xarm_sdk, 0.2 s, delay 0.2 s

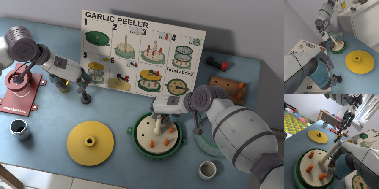R 564 -250 54, -3 7 -100, 21 98 7, 0, tips 22 47 153, 30 63 153, 6 66 155. L 592 66 154, 0 -1 -100, -7 100 -1, 32, tips 22 -32 153, 30 -84 154, 6 -85 154. Camera 33 -260 1387, 42 7 -91, 16 -99 0
right.set_servo_cartesian([564.2, -249.8, 54.2, 176.3, -2.3, 168.1])
right.set_gripper_position(0)
right.move_thumb(22.1, 46.7, 152.6)
right.move_index(29.9, 62.9, 153.2)
right.move_middle(6.0, 66.2, 154.5)
left.set_servo_cartesian([592.1, 66.3, 154.1, -179.6, 0.1, -175.8])
left.set_gripper_position(229)
left.move_thumb(21.5, -31.8, 152.7)
left.move_index(29.9, -84.0, 154.4)
left.move_middle(5.9, -84.7, 154.1)

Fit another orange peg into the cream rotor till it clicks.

right.set_servo_cartesian([563.8, -250.0, 53.4, 176.4, -2.4, 168.2])
right.set_gripper_position(1)
right.move_thumb(23.4, 63.2, 146.3)
right.move_index(29.3, 53.9, 149.3)
right.move_middle(6.2, 58.4, 150.6)
left.set_servo_cartesian([593.7, 65.9, 154.3, -179.6, 0.1, -175.8])
left.move_thumb(21.0, -31.2, 152.7)
left.move_index(30.0, -84.3, 154.0)
